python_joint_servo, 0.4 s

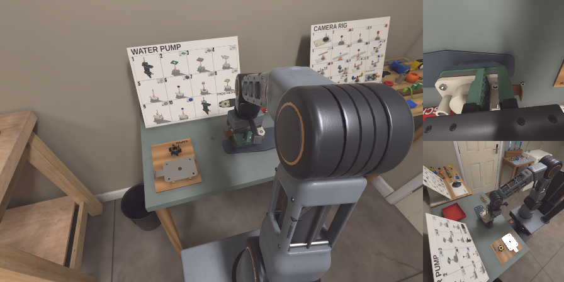R joints 10 6 116 0 58 -16, 430 -62 99, 0 0 -100, -12 99 0, 15. Torso joints 424. Base. Head -14 49. Camera 16 147 590, 64 -16 -75, -25 -97 0
arm.servo_j([0.168, 0.111, 2.020, 0.005, 1.011, -0.287])
arm.gripper.move(0.015)
torso.move(0.424)
base.move(0.000, 0.000, 0.000)
head.move(-0.249, 0.848)

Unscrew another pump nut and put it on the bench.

arm.servo_j([0.152, 0.110, 2.022, 0.005, 1.008, 0.164])
